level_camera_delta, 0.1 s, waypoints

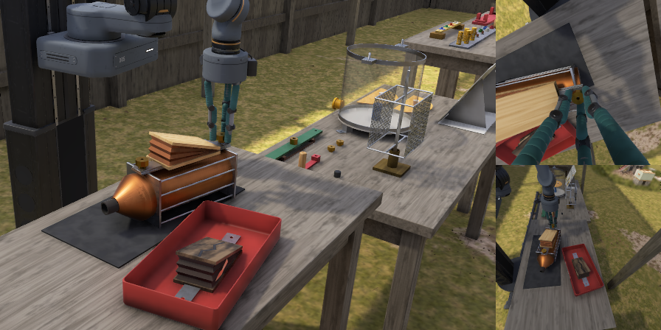R -30 492 1283, 0 100 1, 24 -1 97, 25. Base. Camera 638, 3 40 91, 100 -6 0

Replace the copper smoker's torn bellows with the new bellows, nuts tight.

R500500500499579502491 B500500500
